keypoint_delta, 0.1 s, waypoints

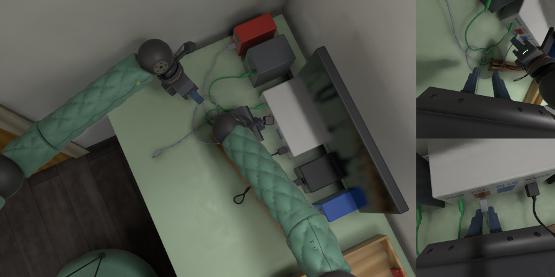R 177 1287 247, 50 84 22, 41 0 -91, 15. L -15 1204 315, 47 85 -25, 51 -49 -71, 31. Base. Camera 2133, 2 99 16, 100 -2 0

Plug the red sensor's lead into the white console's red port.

R509500503505500488493500514 L500501501500498498501499498 B500500500
